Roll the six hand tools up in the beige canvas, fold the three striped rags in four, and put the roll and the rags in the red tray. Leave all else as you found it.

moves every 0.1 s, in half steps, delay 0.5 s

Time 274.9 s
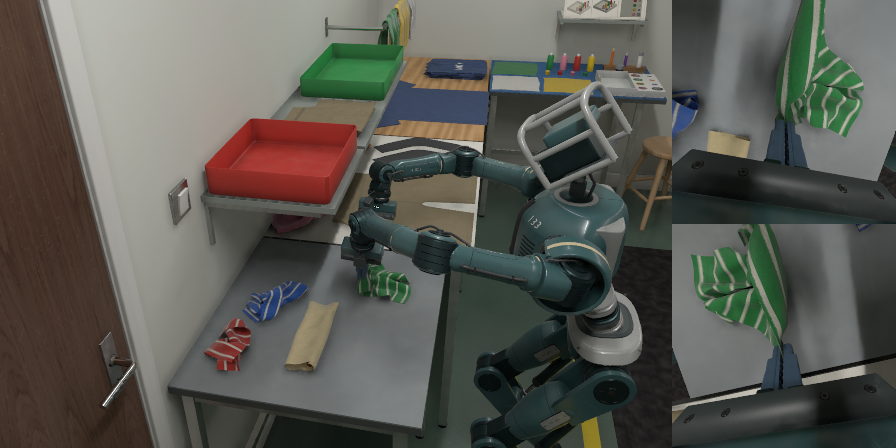C531 R519754654488597478403493523002e593708698 L510755610499597525597507477002e546685532

R521480496499498490500 L521480494500504504500
R531466494500496486500 L531468494498504504500
R540458488498496480500 L537462492498506504500e512460483
R548454489497496475500 L543454491498508504500
R552448490497494475500 L548450489498508504500
R554446488497494473500 L552450488495508505500
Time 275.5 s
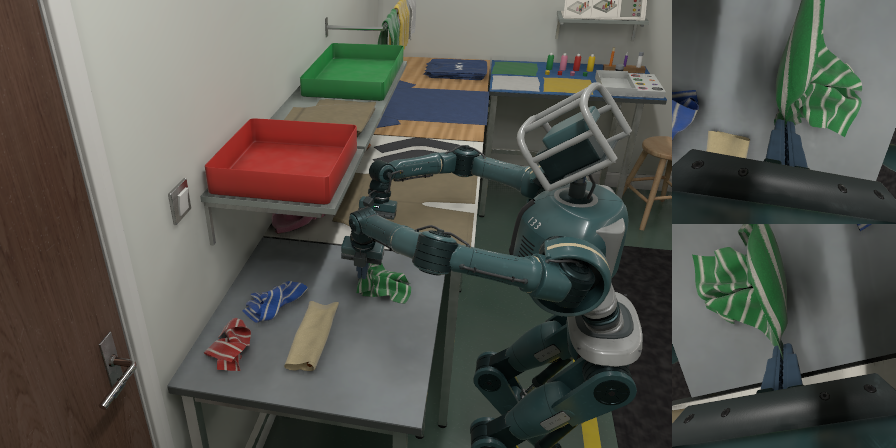C531 R520753654490597478403495523002e593708698 L510754609499597525597507477002e547684532

R554446488497494473500 L552448488495508505500
R554446488499494474500e499458494 L550448488495508505500
R554446488501494476500e504444496 L550448488496508504500
R554450488506494485500e508436497 L552450490494504503500
R552454490513494491500e518434500 L554450488491500505500
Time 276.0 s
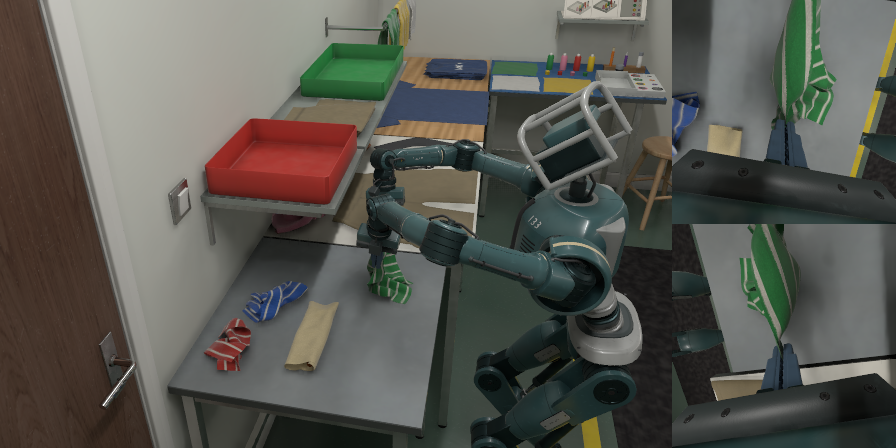C531 R531741652508597476403513518002e592703697 L521743607496597523595511471002e550674526

R552452490517494496500e521434496 L554452488489500505500
R552452488516494498500e523432493 L552452488490500503500
R554454488517494496500e525430489 L554452488488498503500
R553454490517494496500e526430485 L554450488487498505500
R558460489514494498500e529440489 L558458487490500503500
